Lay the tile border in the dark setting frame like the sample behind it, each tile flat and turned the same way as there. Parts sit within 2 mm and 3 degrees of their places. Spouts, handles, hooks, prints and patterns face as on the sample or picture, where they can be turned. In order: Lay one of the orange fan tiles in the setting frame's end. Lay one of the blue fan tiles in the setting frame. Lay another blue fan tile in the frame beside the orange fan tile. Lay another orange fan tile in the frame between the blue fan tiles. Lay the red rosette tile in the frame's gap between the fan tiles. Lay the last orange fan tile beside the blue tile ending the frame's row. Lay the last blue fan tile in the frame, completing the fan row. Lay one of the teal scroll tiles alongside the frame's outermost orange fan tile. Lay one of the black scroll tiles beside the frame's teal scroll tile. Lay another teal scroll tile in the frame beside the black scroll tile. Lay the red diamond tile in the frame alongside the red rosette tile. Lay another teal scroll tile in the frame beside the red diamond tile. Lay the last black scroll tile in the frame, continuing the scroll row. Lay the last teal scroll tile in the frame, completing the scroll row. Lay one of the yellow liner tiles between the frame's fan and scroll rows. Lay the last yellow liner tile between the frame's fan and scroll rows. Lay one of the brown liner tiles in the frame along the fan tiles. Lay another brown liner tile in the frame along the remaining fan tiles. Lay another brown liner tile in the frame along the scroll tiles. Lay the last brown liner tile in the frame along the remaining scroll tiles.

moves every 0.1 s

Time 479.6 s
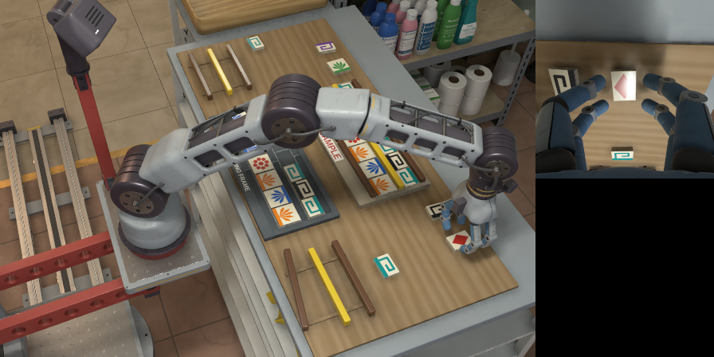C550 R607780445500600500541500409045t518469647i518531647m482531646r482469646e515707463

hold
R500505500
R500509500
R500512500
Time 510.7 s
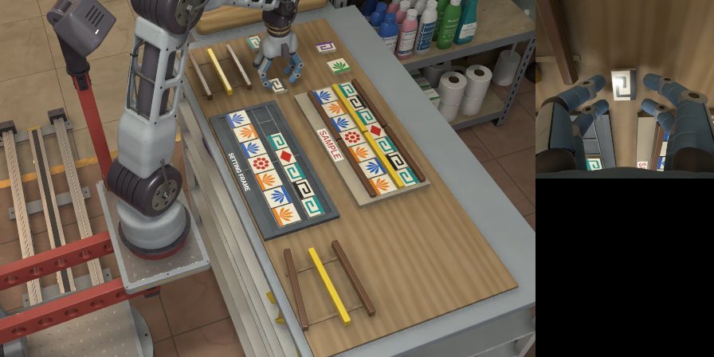C550 R510780570500600500593500536045t518469646i518531647m482531647r482469647e457675504

hold
hold
R500505500
R499509500
R499512500
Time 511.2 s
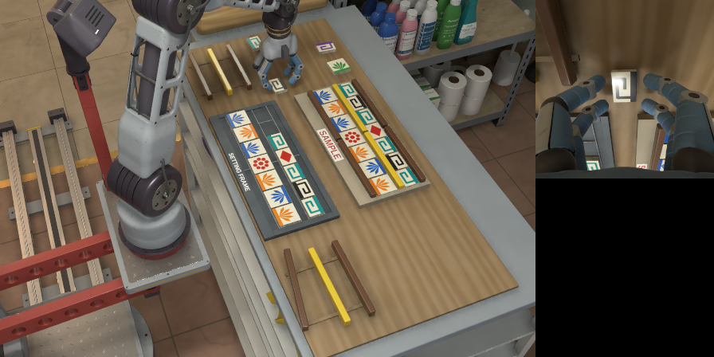C550 R510782570500600500593500536045t518469646i518531647m482531647r482469647e458675505

R500510500t500501500i500498500m500498500r500502500
R500508499t500505500i500495500m500495500r500505500
R500505500
Rt500505500i500495500m500495500r500505500
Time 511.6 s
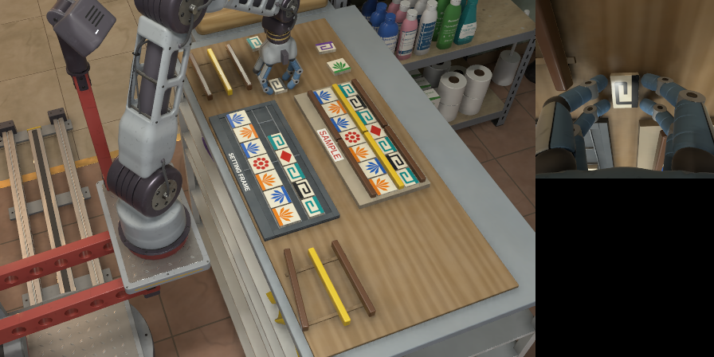C550 R510785569500600500593500536038t518473646i518527647m482527647r482473647e458676506

R500501500t500505500i500495500m500495500r500505500
Rt500505500i500495500m500495500r500505500
Rt500501500i500499500m500499500r500501500
Rt500503499i500494498m500494498r500505498
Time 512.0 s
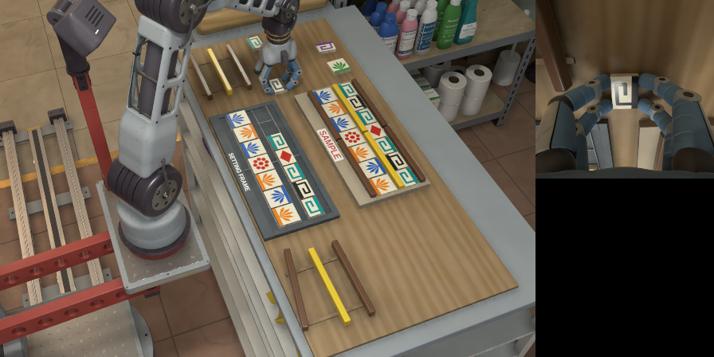C550 R510785569500600500593500536033t518476647i518525647m482525647r482475647e459676506

Rt500506498i500489497m500489497r500511497
Rt500509497i500486496m500486496r500514496
R500496500t500509497
R500491500m500487496r500513496
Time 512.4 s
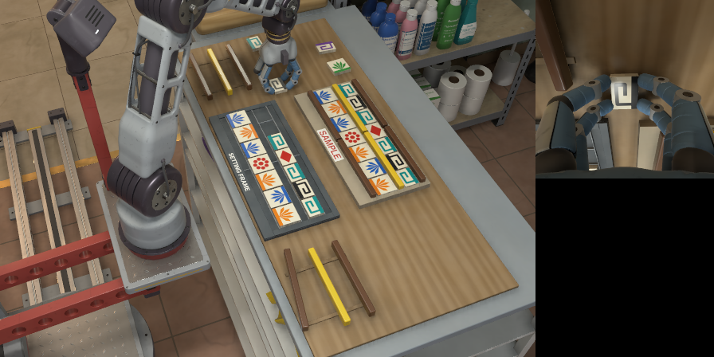C550 R510785569500600500593500536031t518476646i518524646m482524646r482476646e458676506

R500482498
R499476493
R498478481
R497486469
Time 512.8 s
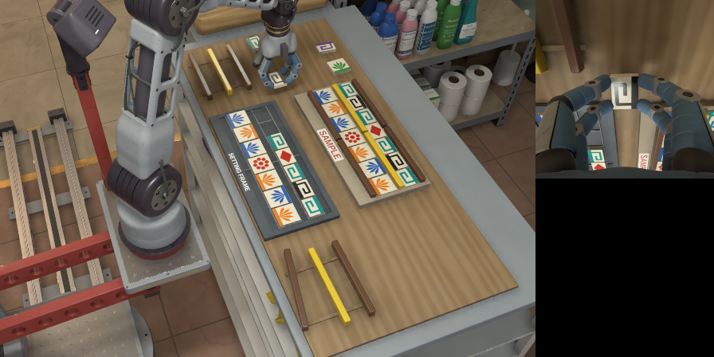C550 R509777564500600500593500536031t518476646i518524646m482524646r482476646e455673501

R495493456
R493497448
R493500443
R493501444
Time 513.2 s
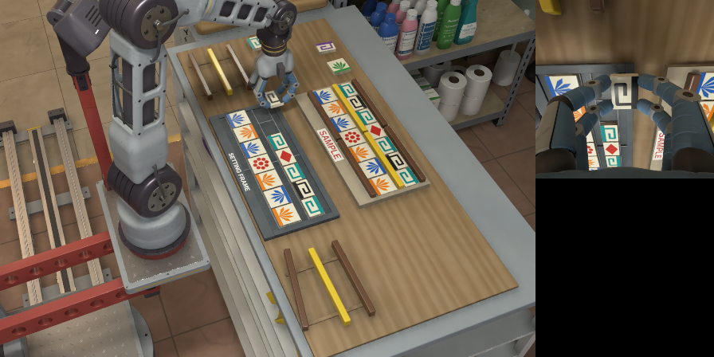C550 R506776543500600501593500536031t518476646i518524646m482524646r482476646e446670488

R494503451
R495505461
R497507474
R498508486
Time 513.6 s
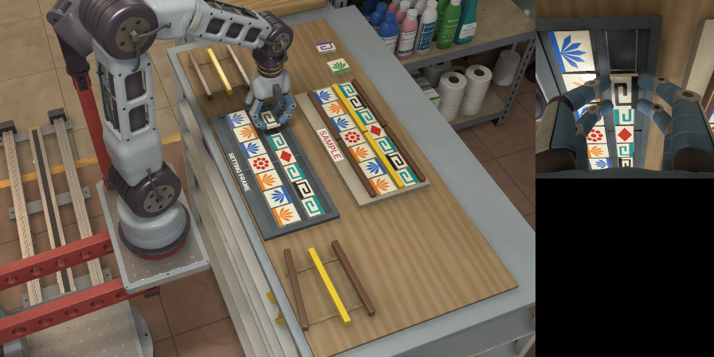C550 R505778529500600501593500536031t518476646i518524646m482524646r482476646e439669480

R500507495
R500504499499500500500
hold
hold
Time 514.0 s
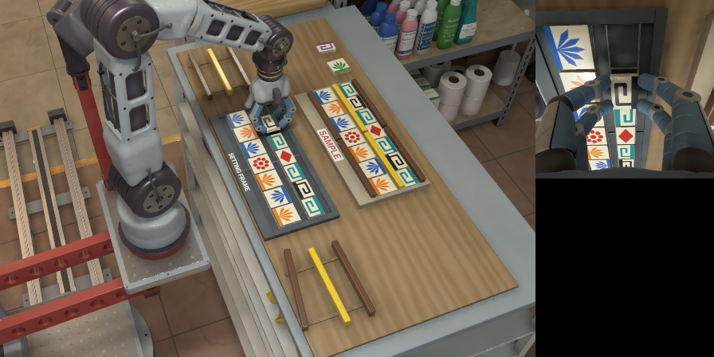C550 R504779528500600500593500536031t518476646i518524646m482524646r482476646e439669480

hold
R500503500
R500507500
R500509500
R500508501
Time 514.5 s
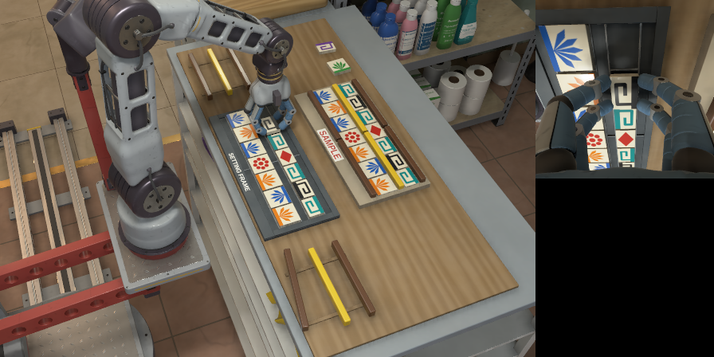C550 R504782529500600500593500536031t518476646i518524646m482524646r482476646e440669481

R499506500
R499504500t500506498i500490497m500490497r500510497
R500502500t500502499i500497499m500497499r500503499
Rt500499500i500501500m500501500r500499500
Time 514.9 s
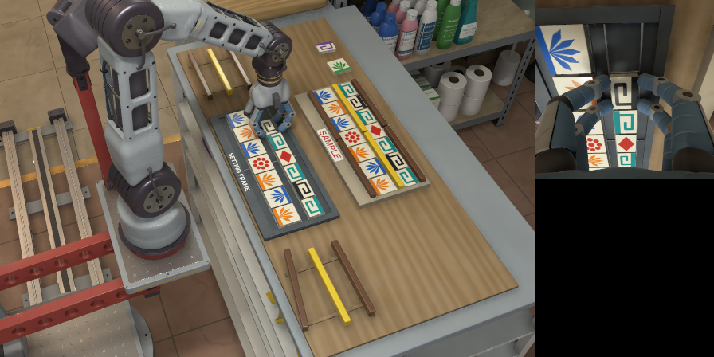C550 R504783529500600500593500536032t518476646i518524646m482524646r482476646e441669482

hold
R500500500t500499500i500501500m500501500r500499500
Rt500499500i500501500m500501500
Rt500498500i500502500m500502500r500498500
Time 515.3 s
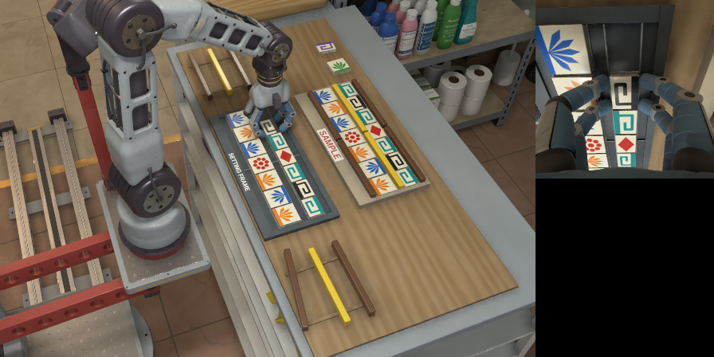C550 R504784529500600500593500536036t518474646i518526647m482526647r482474647e441669482

hold
hold
Ri500501500m500501500r500499500
hold
Rt500499500
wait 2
R500497500
R500493501
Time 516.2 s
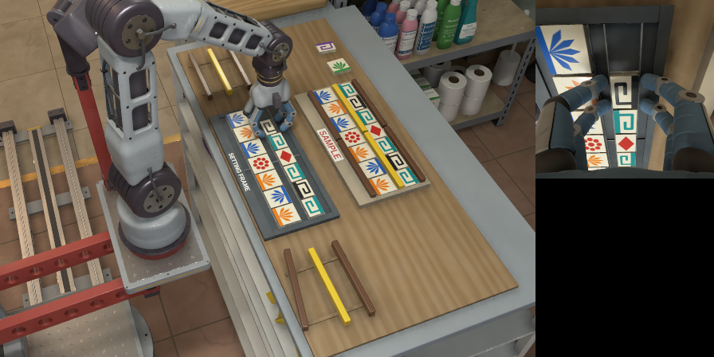C550 R504783529500600500593500536039t518472646i518528647m482528647r482473647e441669482

R500485503
R499480509t500498500i500502500m500502500r500498500
R497482523t500497500i500503500m500503500r500496500
R495489538i500503500m500503500r500497500
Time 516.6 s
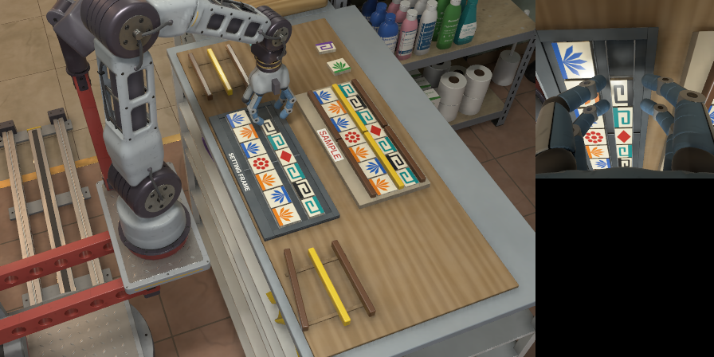C550 R504776535500600500593500536043t518470646i518529647m482529647r482470647e440669481

R493496553
R492498563500499500500
R492500569
R491500570501499500500
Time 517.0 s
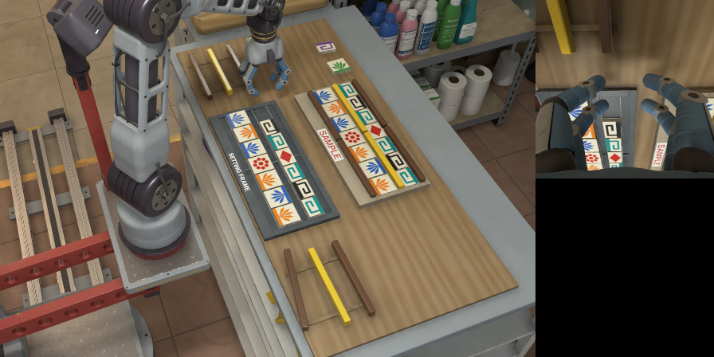C550 R501775560500600499593500537045t518469646i518531647m482531647r482469647e447671492

R491501570
R491501570501499500500
R492501570
R492501570501499501500
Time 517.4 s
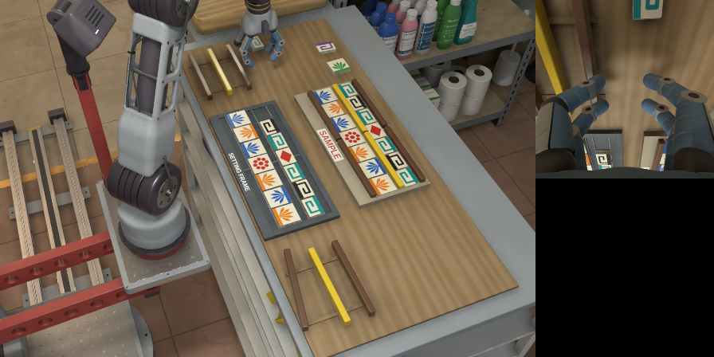C550 R498775589501600499592500538045t518469646i518531647m482531647r482469647e454676511

R492504566
R492507561
R494510547501499500500
R496511532
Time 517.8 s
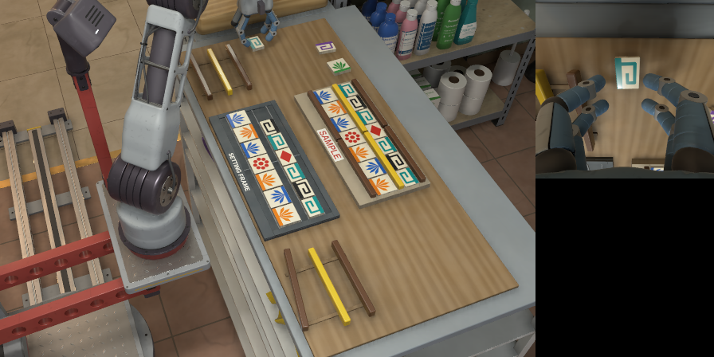C550 R495778611500600499592500539045t518469646i518531647m482531647r482469647e458685529

R498509516
R499505506500500500500
hold
hold
hold
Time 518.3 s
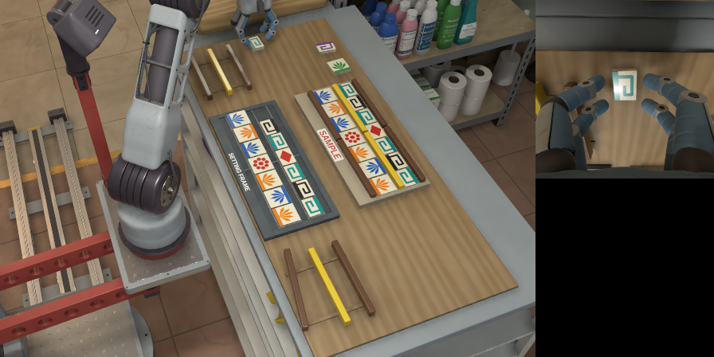C550 R495780614500600499592500539045t518469646i518531647m482531647r482469647e459688533

R500501500
hold
R500501500
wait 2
R500505500
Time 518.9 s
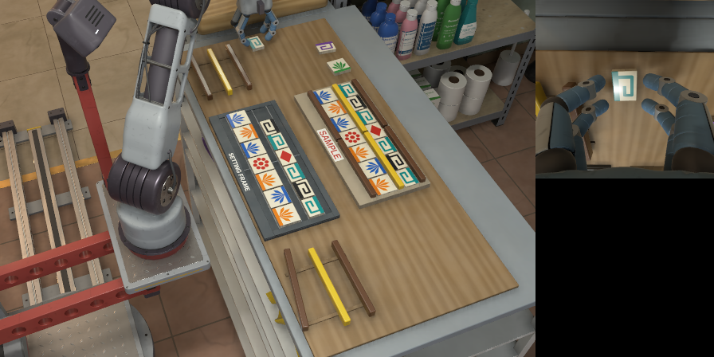C550 R495780614500600499592500539045t518469646i518531647m482531647r482469647e459688533

R501510500
R501512500
R500510500t500501500i500498500m500498500r500502500
R499507500t500505500i500495500m500495500r500505500
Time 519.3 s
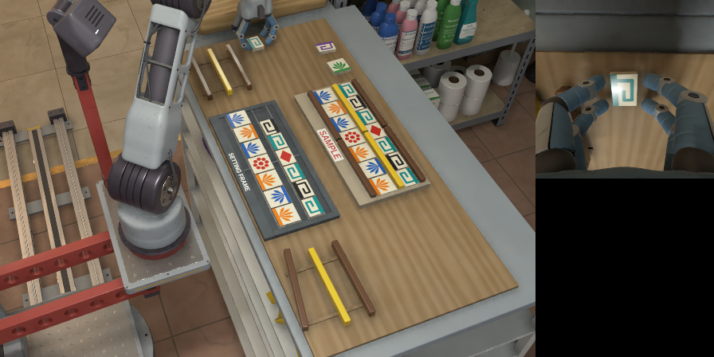C550 R495784614500600499592500539045t518469646i518531647m482531647r482470647e460689534

R500505500
Rt500505500i500495500m500495500r500505500
Rt500505500i500495500m500495500r500505500
Rt500505500i500495500m500495500r500505500
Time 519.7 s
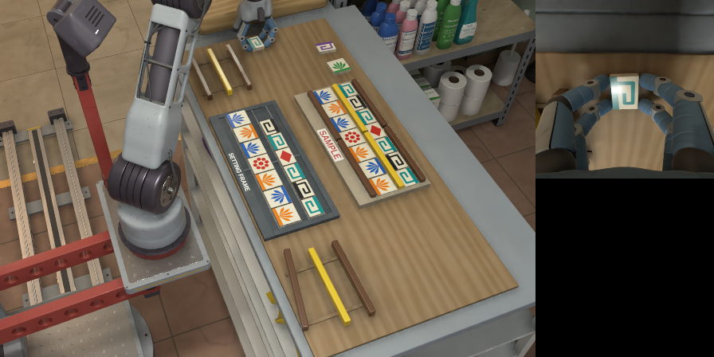C550 R495786614500600499592500539033t518475647i518525647m482525647r482475647e460689534

Rt500501500i500499500m500499500r500501500
Rt500503499i500494498m500494498r500506498
Rt500506497i500489496m500489496r500511496
Rt500509497i500485495m500485495r500514495
Ri500487496m500486496
Rm500487496r500513496
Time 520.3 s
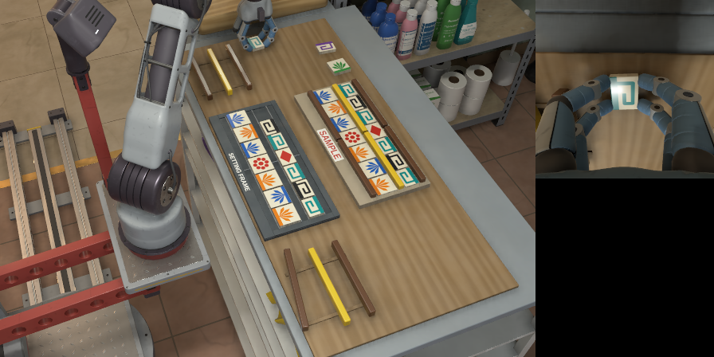C550 R495786614500600499592500539031t518476646i518523646m482524646r482476646e460689534

R500499500
hold
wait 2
R500496500
R500491499
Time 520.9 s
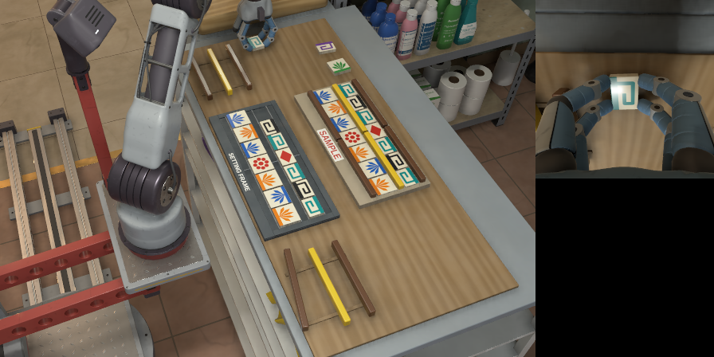C550 R495785614500600499592500539031t518476646i518523646m482524646r482476646e460689534

R500482497
R501476492
R502478479
R503486466
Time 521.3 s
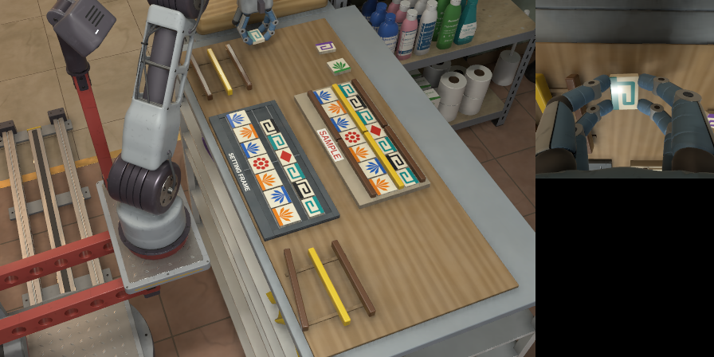C550 R495777610500600499592500539031t518476646i518523646m482524646r482476646e458685529

R503494451500501500500
R504497442
R505499437500502500500
R506500437
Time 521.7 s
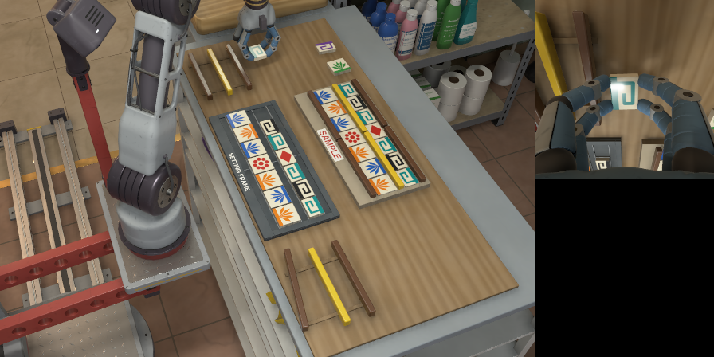C550 R497775588500600500592500538031t518476646i518523646m482524646r482476646e454677512

R505500437
R505499436499501500500
R505500436
R505501438500501500500
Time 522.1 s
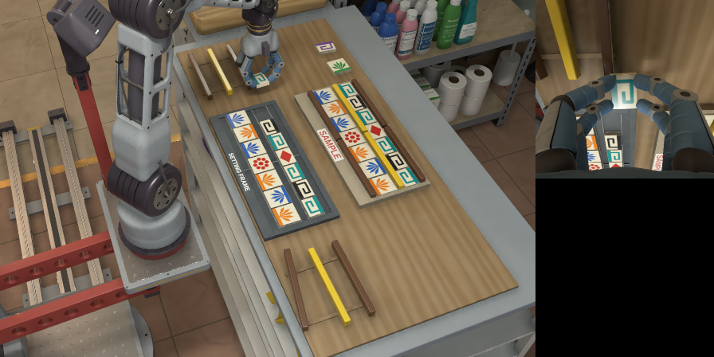C550 R498776562500600500593500537020t518482645i518518645m482523646r482476646e448671494

R505503444500501500500
R504505453
R503508468
R501509482499501500500
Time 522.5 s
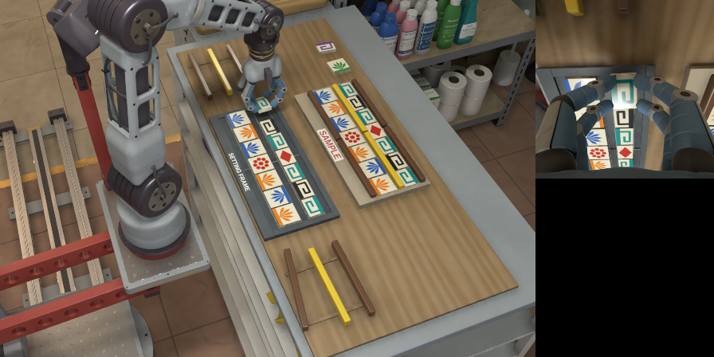C550 R500778543500600501593500536020t518482645i518518645m482523646r482476646e442669484

R501507493
R500504498
hold
hold
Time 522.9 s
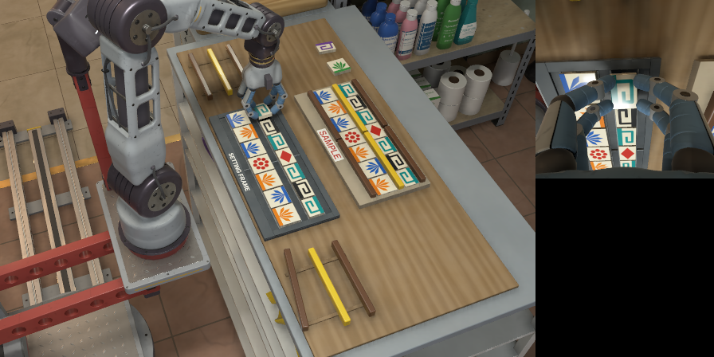C550 R500780541500600500594500535020t518482645i518518645m482523646r482476646e442669484

hold
R501500500502500501500
R501500499504500502500
R501501498507501503500
